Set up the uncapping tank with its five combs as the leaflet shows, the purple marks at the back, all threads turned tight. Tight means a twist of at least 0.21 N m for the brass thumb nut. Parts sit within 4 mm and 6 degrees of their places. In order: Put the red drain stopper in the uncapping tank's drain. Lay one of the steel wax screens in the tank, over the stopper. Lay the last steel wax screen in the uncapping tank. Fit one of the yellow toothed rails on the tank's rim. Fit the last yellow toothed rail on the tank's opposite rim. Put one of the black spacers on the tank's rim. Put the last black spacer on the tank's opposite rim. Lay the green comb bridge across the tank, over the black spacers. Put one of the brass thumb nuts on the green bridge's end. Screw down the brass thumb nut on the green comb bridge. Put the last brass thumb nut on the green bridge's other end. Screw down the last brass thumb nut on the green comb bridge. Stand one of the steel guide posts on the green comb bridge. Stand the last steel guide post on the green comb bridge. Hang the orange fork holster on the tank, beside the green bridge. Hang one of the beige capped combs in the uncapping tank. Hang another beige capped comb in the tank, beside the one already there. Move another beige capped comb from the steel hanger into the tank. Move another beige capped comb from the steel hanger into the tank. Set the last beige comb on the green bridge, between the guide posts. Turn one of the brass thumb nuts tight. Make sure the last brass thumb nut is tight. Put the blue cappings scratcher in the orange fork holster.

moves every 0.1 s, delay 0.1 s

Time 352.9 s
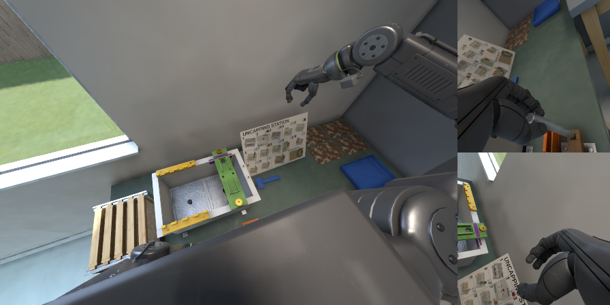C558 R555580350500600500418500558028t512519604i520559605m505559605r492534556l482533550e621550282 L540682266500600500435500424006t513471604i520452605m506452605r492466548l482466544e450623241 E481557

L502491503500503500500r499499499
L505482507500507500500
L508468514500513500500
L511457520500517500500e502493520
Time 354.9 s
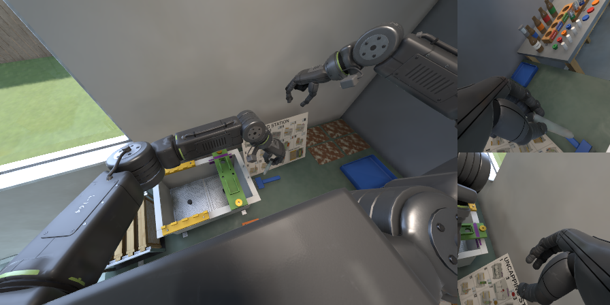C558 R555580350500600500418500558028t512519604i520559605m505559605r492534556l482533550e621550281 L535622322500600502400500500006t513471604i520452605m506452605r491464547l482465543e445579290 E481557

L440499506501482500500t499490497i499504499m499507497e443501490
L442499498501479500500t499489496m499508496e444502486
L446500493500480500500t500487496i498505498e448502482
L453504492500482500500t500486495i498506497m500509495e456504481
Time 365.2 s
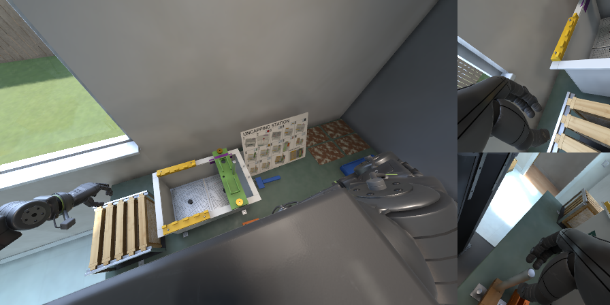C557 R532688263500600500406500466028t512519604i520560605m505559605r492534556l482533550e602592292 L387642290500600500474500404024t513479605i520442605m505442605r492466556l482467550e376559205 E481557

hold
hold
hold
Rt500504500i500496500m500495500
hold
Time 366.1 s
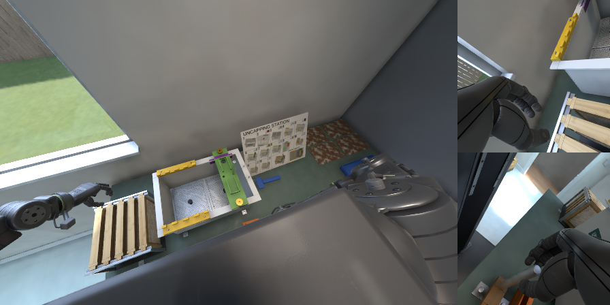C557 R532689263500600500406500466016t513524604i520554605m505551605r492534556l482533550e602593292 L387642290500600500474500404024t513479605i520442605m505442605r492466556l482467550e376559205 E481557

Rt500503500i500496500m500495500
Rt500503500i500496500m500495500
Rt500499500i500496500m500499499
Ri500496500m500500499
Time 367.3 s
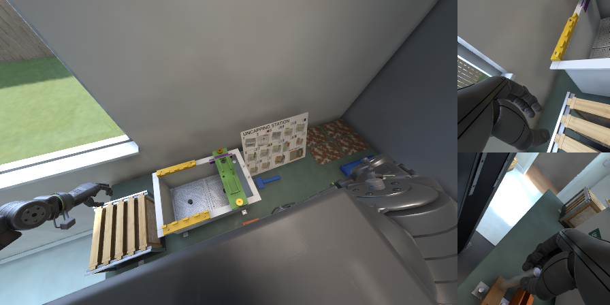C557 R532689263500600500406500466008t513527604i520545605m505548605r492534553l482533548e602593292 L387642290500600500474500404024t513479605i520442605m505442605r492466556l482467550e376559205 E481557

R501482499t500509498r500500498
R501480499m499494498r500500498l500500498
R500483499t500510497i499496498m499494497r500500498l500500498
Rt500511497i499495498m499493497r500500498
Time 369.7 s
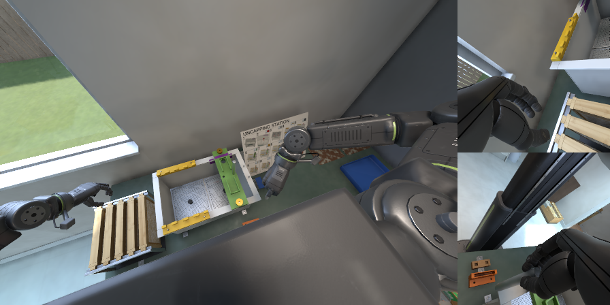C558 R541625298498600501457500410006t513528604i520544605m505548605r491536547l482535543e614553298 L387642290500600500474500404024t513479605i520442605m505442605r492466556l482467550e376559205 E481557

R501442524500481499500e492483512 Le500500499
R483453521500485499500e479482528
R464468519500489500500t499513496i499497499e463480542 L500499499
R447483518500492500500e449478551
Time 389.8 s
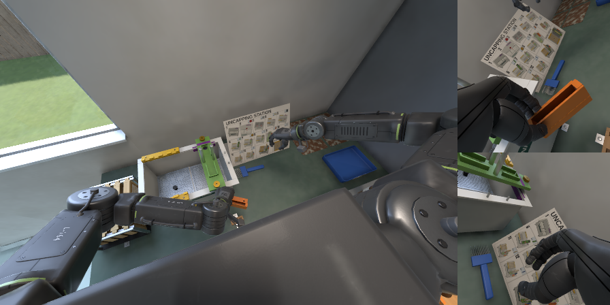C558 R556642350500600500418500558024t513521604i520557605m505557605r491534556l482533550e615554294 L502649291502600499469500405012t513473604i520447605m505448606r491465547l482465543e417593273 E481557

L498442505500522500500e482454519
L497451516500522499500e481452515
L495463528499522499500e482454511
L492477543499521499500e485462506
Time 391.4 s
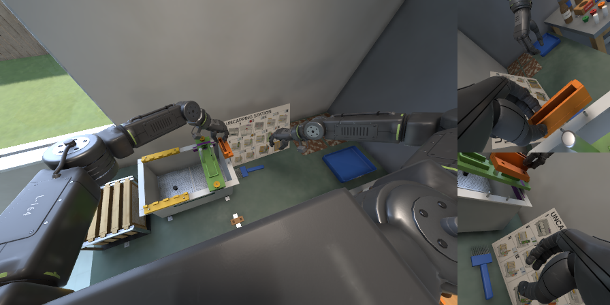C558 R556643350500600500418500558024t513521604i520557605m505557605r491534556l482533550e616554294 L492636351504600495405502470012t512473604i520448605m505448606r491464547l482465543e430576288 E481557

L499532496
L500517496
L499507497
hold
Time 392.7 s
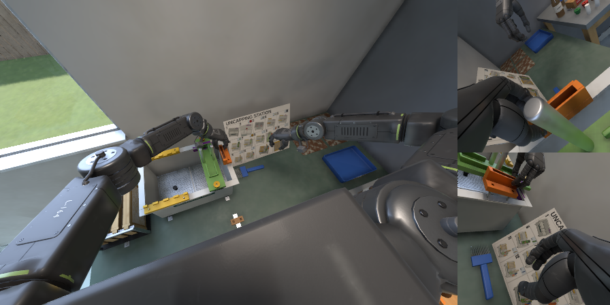C558 R556643350500600500418500558024t513521604i520557605m505557605r491534556l482533550e615554294 L492647351503600495404502472012t512473604i520448605m505448606r491464547l482465543e434581287 E481557

L499499497501499500500
L499499497502498500500
L499499497503497500500
L499498497503497500500
L499500497
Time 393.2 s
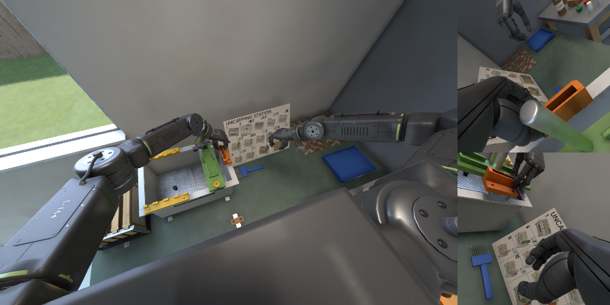C558 R556643350500600500418500558024t513521604i520557605m505557605r491534556l482533550e615554294 L492647351503600498405502469012t512473604i520448605m505448606r491464547l482465543e431580286 E481557

L500502497501499500500
L499505498e503500501
L499506499
L499505499
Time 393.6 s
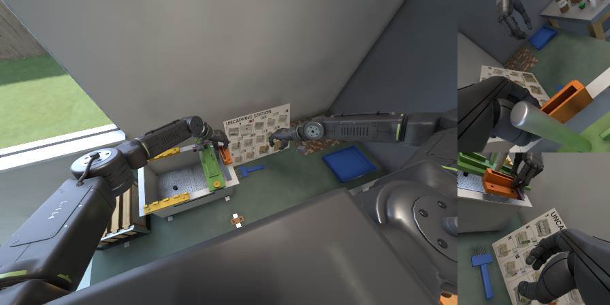C558 R556642350500600500418500558024t513521604i520557605m505557605r491534556l482533550e616554294 L492648351503600499405502468012t512473604i520448605m505448606r491464547l482465543e431580286 E481557

L500505498t502485495
L500505498
L499506498
L499506498
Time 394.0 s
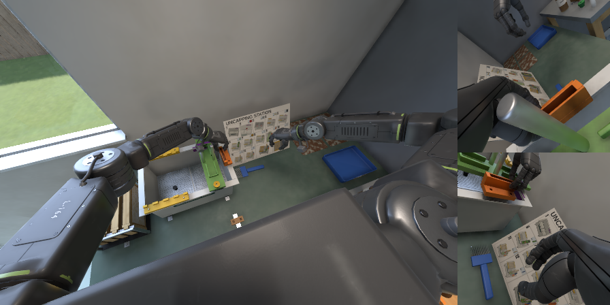C558 R556642350500600500418500558024t513521604i520557605m505557605r491534556l482533550e616554294 L492651351503600499405502468012t512473604i520448605m505448606r491464547l482465543e433582286 E481557

L499506498
L500505498
L499505498
L500504498
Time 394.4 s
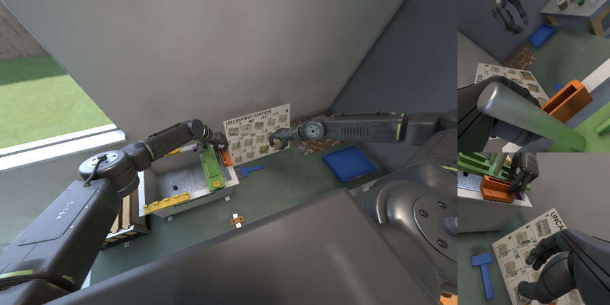C558 R556642350500600500418500558024t513521604i520557605m505557605r491534556l482533550e616554294 L492653351503600499405502468012t513473604i520448605m505448606r491464547l482465543e434583286 E481557

hold
hold
hold
L500499499
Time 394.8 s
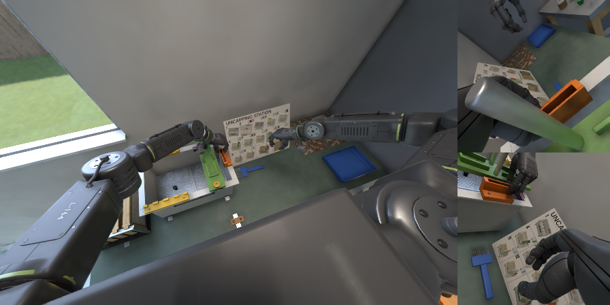C558 R556642350500600500418500558024t513521604i520557605m505557605r491534556l482533550e616554294 L492654351503600499405502468012t513473604i520448605m505448605r491464547l482465543e434583286 E481557

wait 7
Lt502486496
Lt501493498i499503499m500504498
Lt500500499i500499500m500499500
Lt500501500
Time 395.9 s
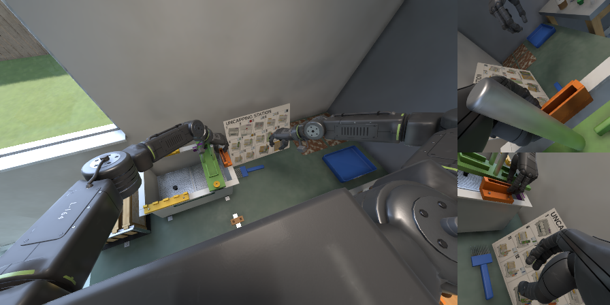C558 R556642350500600500418500558024t513521604i520557605m505557605r491534556l482533550e616554294 L492654351503600499405502468014t513474604i520447605m505447606r491464547l482465543e434583286 E481557

Lt500501500i500498500m500498500
Lt500502500i500498500m500498500
Lt500503500i500497500m500497500
Lt500504500i500496500m500496500r500500501l500502502
Lr500502505l500502505
Lr500501504l500500504
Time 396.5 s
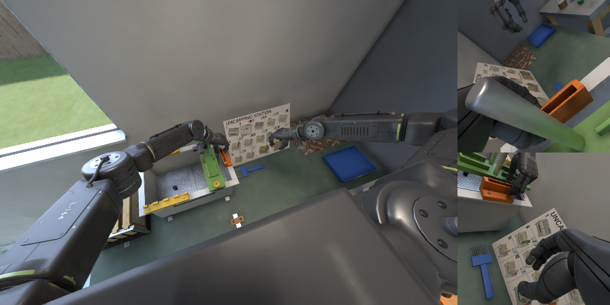C558 R556642350500600500418500558024t513521604i520557605m505557605r491534556l482533550e616554294 L492654351503600499405502468022t512478605i520443605m505443605r491464547l482466544e434583286 E481557

Lr500501506l501500502
L499493498l501500501
L499485498r500501504l500500501
L491479503500495500500t500504500i500497500m500496500r500500502l500500501
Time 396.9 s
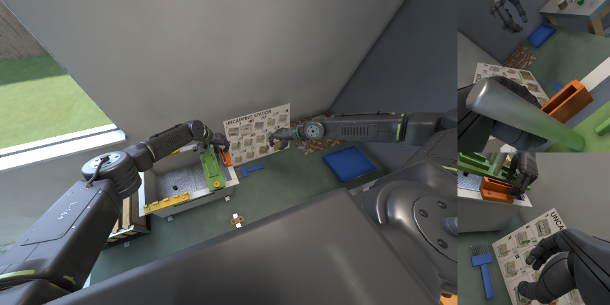C558 R556642350500600500418500558024t513521604i520557605m505557605r491534556l482533550e615554294 L492653351503600499405502468024t512479605i520442605m505442606r491466554l482467547e433582286 E481557

L480479511500488500500l500500501
L469481519500482500500t500503500l500500501
L463483523500479500500
L461485524500478500500l501500501
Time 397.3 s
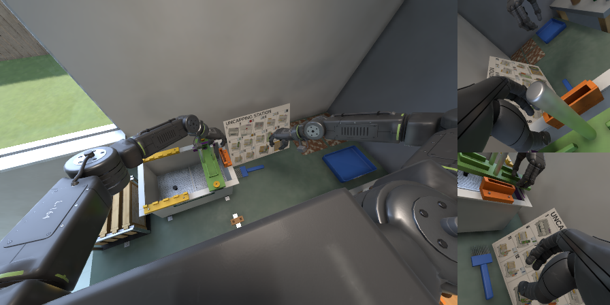C558 R556642350500600500418500558024t513521604i520557605m505557605r491534556l482533550e616554294 L485646356503600499411502454031t512483605i520439605m505438606r491466555l482467549e426578286 E481557

L460486524500477500500e488485501
L460487522500477500500
L460487519500477500500
L459489514500477500500
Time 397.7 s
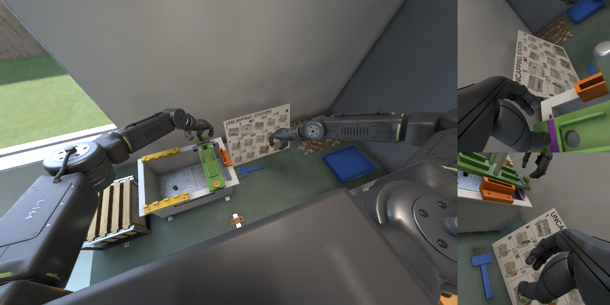C558 R556642350500600500418500558024t513521604i520557605m505557605r491534556l482533550e616554294 L471641364503600500428502431031t512483605i520439605m505438606r491466555l482467549e421573286 E481557

L459490509500477500500
L458492504500478500500
L458492499500478501500
L458494494500477501500e477481492
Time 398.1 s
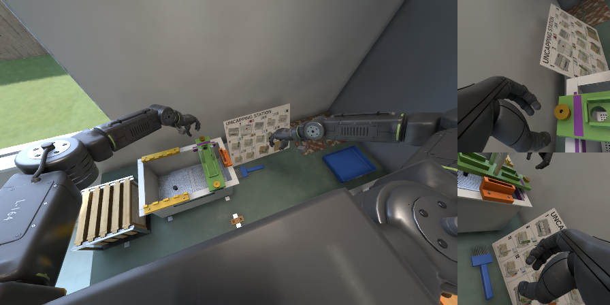C558 R556642350500600500418500558024t513521604i520557605m505557605r491534556l482533550e616554294 L456638368503600500450502414032t512483605i520439605m505438606r491466556l482467549e414568284 E481557

L457495490500477500500e476479490
L457497485500477500500
L456498481499477500500
L456499478499477500500
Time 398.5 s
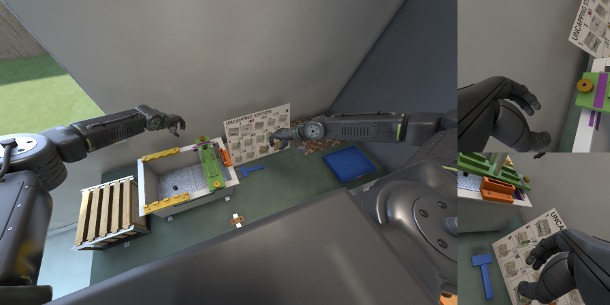C558 R556642350500600500418500558024t513521604i520557605m505557605r491534556l482533550e616554294 L441636365502600501476502403032t512483605i520439605m505438606r491466556l482467549e404560279 E481557

L456500477499477500500
L457500476500477500500
L458501475500477500500e478500478
L458502474500477500500e480500479
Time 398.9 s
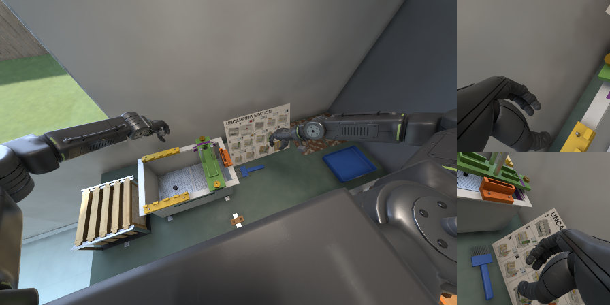C558 R556642350500600500418500558024t513521604i520557605m505557605r491534556l482533550e616554294 L425637357502600501505501400032t512483605i520439605m505438606r491466556l482467549e395560270 E481557

L459504474499477500500
L460505473499477500500
L461506471499477500500
L462507470500477500500
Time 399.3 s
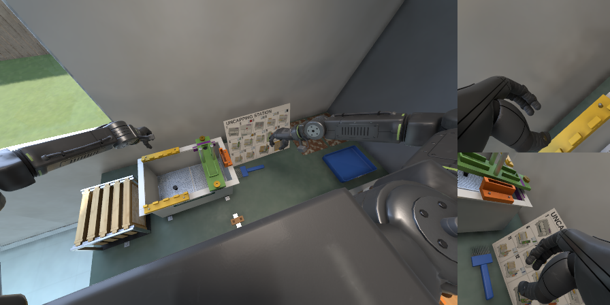C558 R556642350500600500418500558024t513521604i520557605m505557605r491534556l482533550e616554294 L411638348502600501533500406032t512483605i520439605m505438606r491466556l482467549e388561262 E481557

L463508469500477500500e488503480
L465509468500477500500
L466510467499477500500
L467511466499477501500
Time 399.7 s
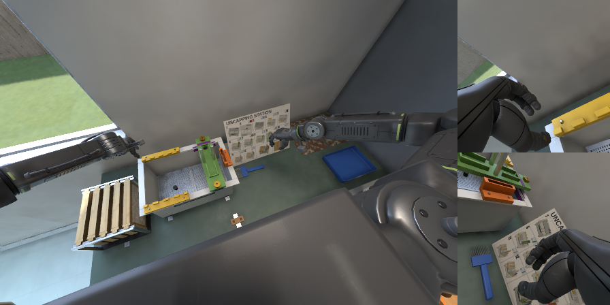C558 R556642350500600500418500558024t513521604i520557605m505557605r491534556l482533550e616554294 L398641337502600502558500419032t512483605i520439605m505438606r491466556l482467549e384563254 E481557

L467512465499477501500
L468512465499478501500
L468514464499478500500e494505484
L468513464500477500500e494502484
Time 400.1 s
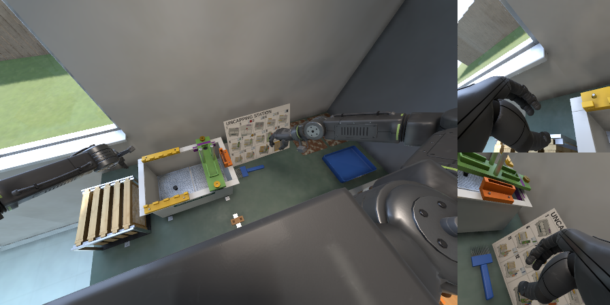C558 R556642350500600500418500558024t513521604i520557605m505557605r491534556l482533550e616554294 L386646325501600501579500439032t512483605i520439605m505438606r491466556l482467549e381565246 E481557

L468513464500477500500
L469513464500477500500
L469513464499477500500
L469513464499477500500
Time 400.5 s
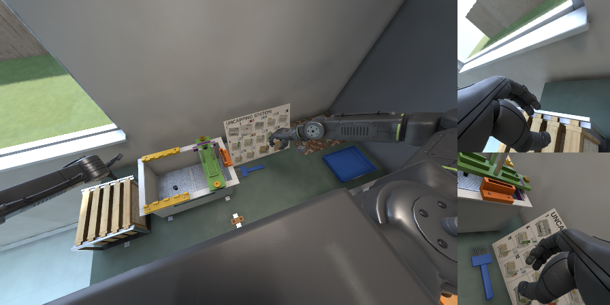C558 R556642350500600500418500558024t513521604i520557605m505557605r491534556l482533550e616554294 L375651312501600501593499463032t512483605i520439605m505438606r491466556l482467549e379566240 E481557

L468513464499477501500
L468513464499477501500
L468513464499477501500e499503492
L469513465500477500500e499502493
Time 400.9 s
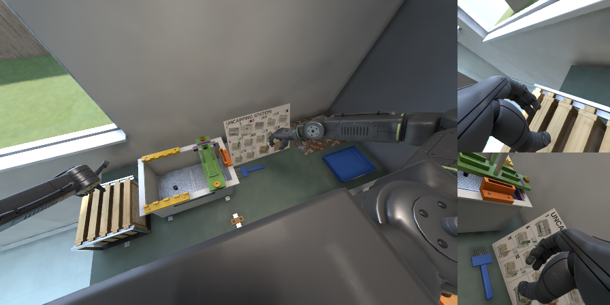C558 R556642350500600500418500558024t513521604i520557605m505557605r491534556l482533550e616554294 L363656300500600500600500492032t512483605i520439605m505438606r491466556l482467549e378567235 E481557

L469513464500477500500
L469513464500477500500
L469513465499478500500
L475515471499482500500
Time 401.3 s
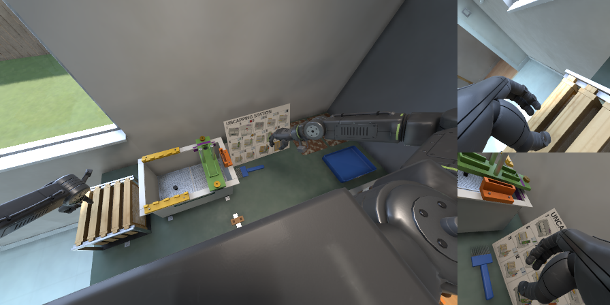C558 R556642350500600500418500558024t513521604i520557605m505557605r491534556l482533550e616554294 L352661287501600501598499520032t512483605i520439605m505438606r491466556l482467549e378569232 E481557

L484517481499489501500
L493515491500495501500
hold
hold
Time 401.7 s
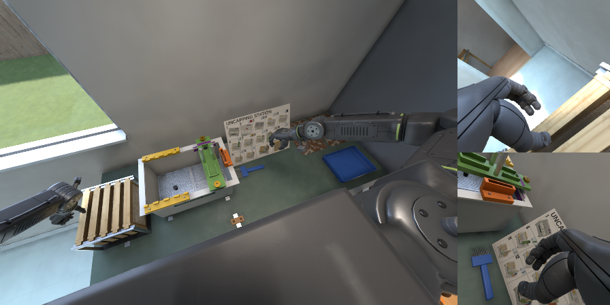C558 R556642350500600500418500558024t513521604i520557605m505557605r491534556l482533550e616554294 L346667281500600500594500533032t512483605i520439605m505438606r491466556l482467549e379572233 E481557

hold
hold
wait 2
L501500500
hold
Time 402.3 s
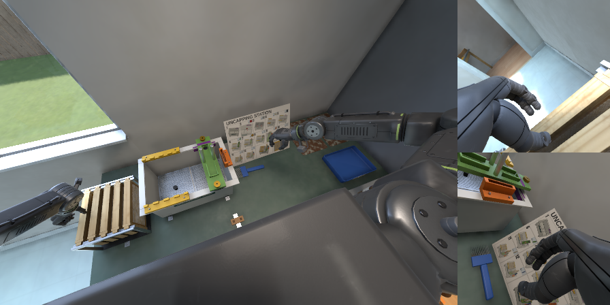C558 R556642350500600500418500558024t513521604i520557605m505557605r491534556l482533550e616554294 L346667281500600500594500533032t512483605i520439605m505438606r491466556l482467549e379572233 E481557

L501500500
hold
hold
L500507499
L500514499
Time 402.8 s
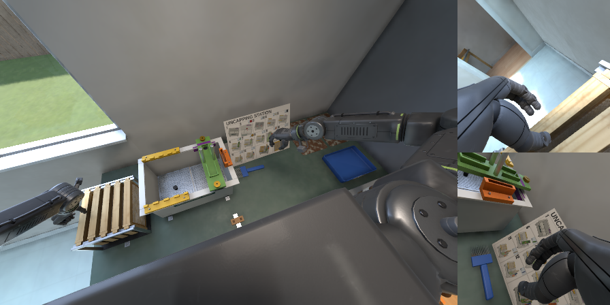C558 R556642350500600500418500558024t513521604i520557605m505557605r491534556l482533550e616554294 L346668281500600500594500533032t512483605i520439605m505438606r491466556l482467549e379573234 E481557

L500519500
L500517500500499500500
L501512500
L501505499
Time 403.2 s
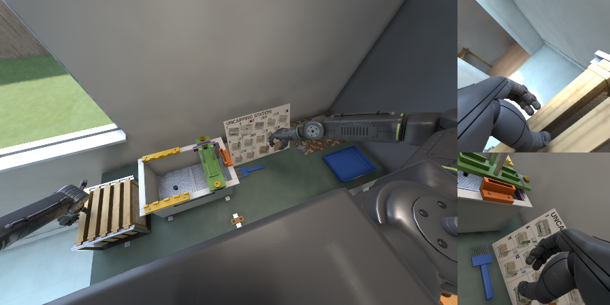C558 R556642350500600500418500558024t513521604i520557605m505557605r491534556l482533550e616554294 L346674281500600500594500534030t512481604i520439605m505438606r491466556l482467549e381577237 E481557

hold
hold
Lt500496500i500504500m500506499
hold
Lt500496500i500504500m500505500
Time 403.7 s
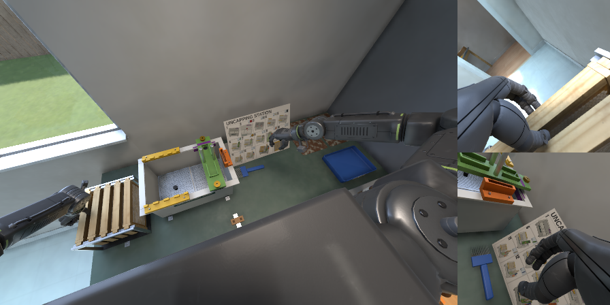C558 R556642350500600500418500558024t513521604i520557605m505557605r491534556l482533550e616554294 L346674281500600500594500534026t513479604i520440605m505441605r491466556l482467549e382577237 E481557

Lt500499500i500501500m500501500
Lt501490497i499505499m500505498r500500499
Lt502479493i499510497m500510496r500500497l500500498
Lt503474489i498514496m499514494
Lt503475490
Lt503475490m499514495r500500498l501500498
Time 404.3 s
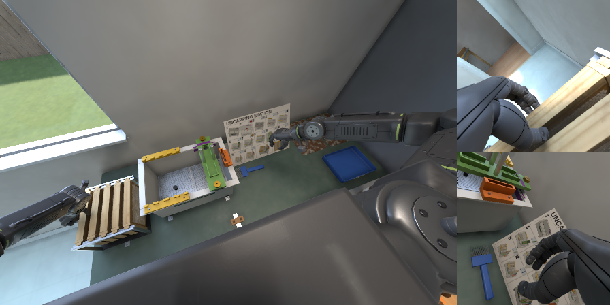C558 R556642350500600500418500558024t513521604i520557605m505557605r491534556l482533550e616554294 L346674281500600500594500534021t513476604i519442605m505442605r492466552l482467547e382577237 E481557

Li499514496r500500498
L500498499r500500498l500500498
L500497499
L500493499t503475490r500500498l500500498
L500486499e495490498
L500480499
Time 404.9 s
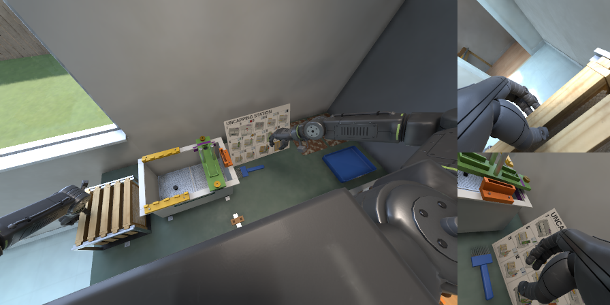C558 R556642350500600500418500558024t513521604i520557605m505557605r491534556l482533550e617554294 L347673281500600500594500534021t513476604i520442605m505442605r492466550l482467544e381576236 E481557

L501477499r500499498l500499499
L502481499
L501485499
hold
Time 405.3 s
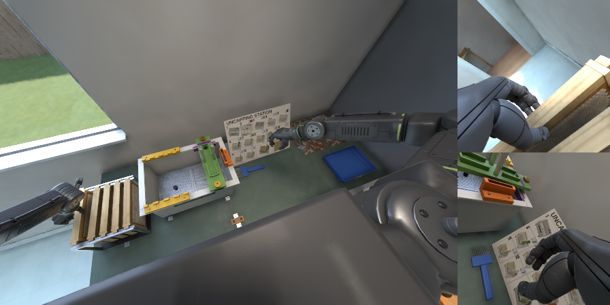C558 R556642350500600500418500558024t513521604i520557605m505557605r491534556l482533550e617554294 L347667281500600500594500534021t513476604i520442605m505442605r492465548l482466543e379572234 E481557

hold
hold
hold
L502494499
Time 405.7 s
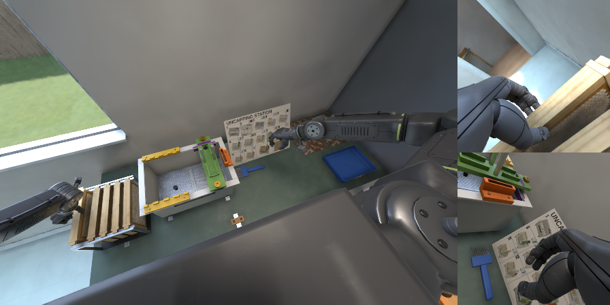C558 R556642350500600500418500558024t513521604i520557605m505557605r491534556l482533550e617554294 L346666281500600500594500534021t513476604i520442605m505442605r492465548l482466543e379571234 E481557

L502490499
L501484499
L501478499
L501470499
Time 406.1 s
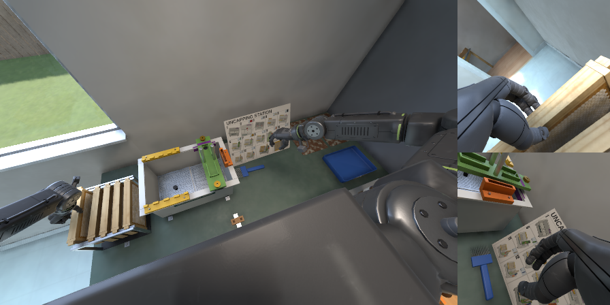C558 R556642350500600500418500558024t513521604i520557605m505557605r491534556l482533550e617554294 L347662281500600500594500534021t513476604i520442605m505442605r492465548l482466543e378569232 E481557

L501463499
L501455499
L502449499
L502446499t501475490m500514494r500499499l500499499e495479482
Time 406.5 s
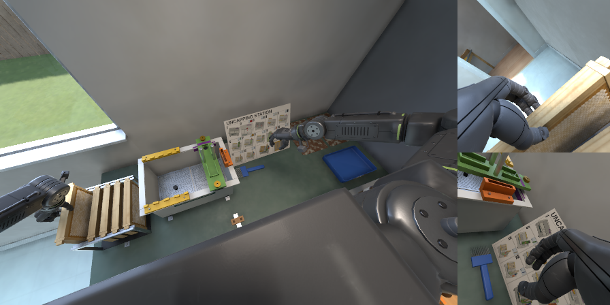C558 R556642350500600500418500558024t513521604i520557605m505557605r491534556l482533550e617554294 L347649281500600500594500534021t513476604i520442605m505442605r492465548l482466543e376563225 E481557

L503447500500502500500e496480484
L509452503500508500500e497481486
L515459506500514500500e498484485
L521469508500519500500e499488488
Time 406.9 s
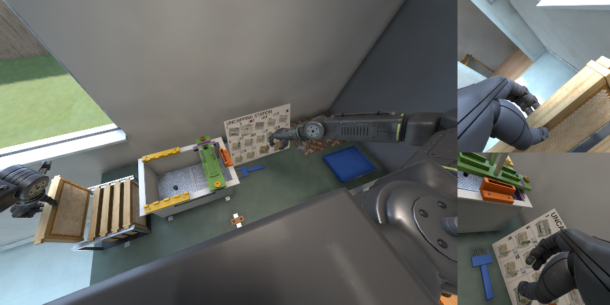C558 R556642350500600500418500558024t513521604i520557605m505557605r491534556l482533550e617554294 L349632282500600500596500526021t512476604i520443605m505442605r492465547l482465542e375556219 E481557

L524478509500522500500e499491490
L525484510500523500500
L525486510501523500500
L525486510500523499500
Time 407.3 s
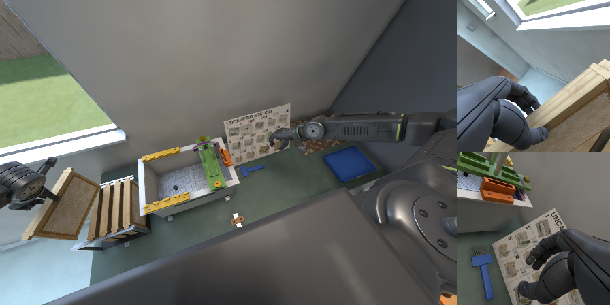C558 R556642350500600500418500558024t513521604i520557605m505557605r491534556l482533550e617554294 L357626286500600500600500499021t512476604i520443605m505442605r492465547l482465542e375553215 E481557

L524486509500523499500
L524486509500522500500
L524485509501522500500
L524485509501522500500
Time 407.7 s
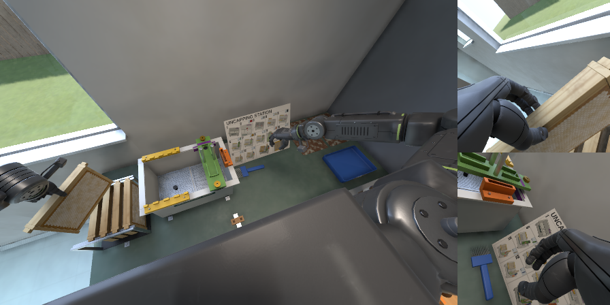C558 R556642350500600500418500558024t513521604i520557605m505557605r491534556l482533550e617554294 L365622290500600500596500471021t512476604i520443605m505442605r492465547l482465542e375553212 E481557

L524485509500523500500
L524485509500523500500
L524485509500522500500
L524485509501522500500
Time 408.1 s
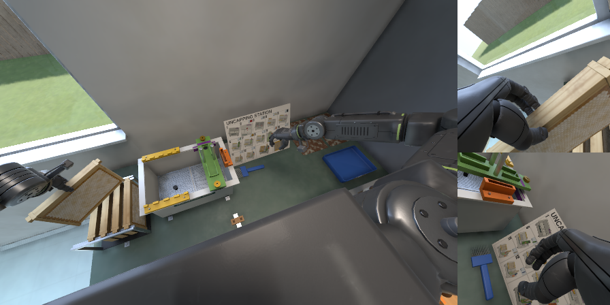C558 R556642350500600500418500558024t513521604i520557605m505557605r491534556l482533550e616554294 L373618293500600500584500445021t512476604i520443605m505442605r492465547l482465542e375552209 E481557

L524485509500522500500t503474490r500499500
L524485509500523499500
L525485509500523499500
L524485510501522500500
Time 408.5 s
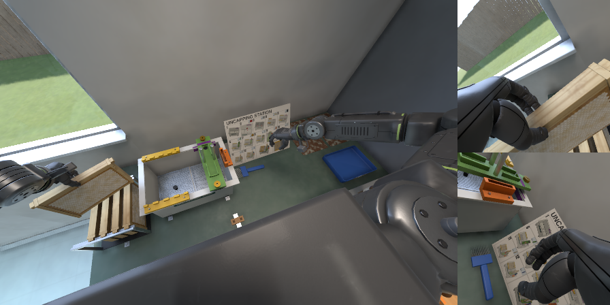C558 R556642350500600500418500558024t513521604i520557605m505557605r491534556l482533550e616554294 L382614297501600500565499424021t512477604i520443605m505442605r492464547l482465542e375552208 E481557

L524486510501522500500
L524487509500522500500
L524487509500522500500
L524488509500523500500
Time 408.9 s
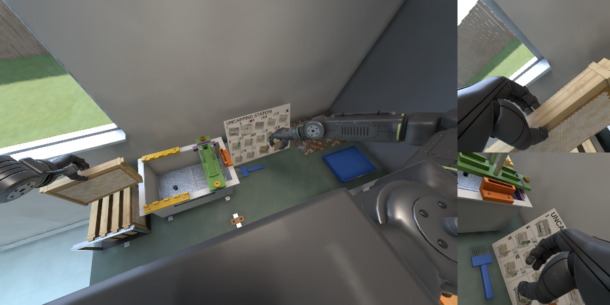C558 R556642350500600500418500558024t513521604i520557605m505557605r491534556l482533550e616554294 L390610301500600500542500409021t512477604i520443605m505442605r492464547l482465542e375551209 E481557

L525489510501523500500
L525491509501522499500e498496511
L525492509500522499500e498495513
L525494510500522500500e499496515
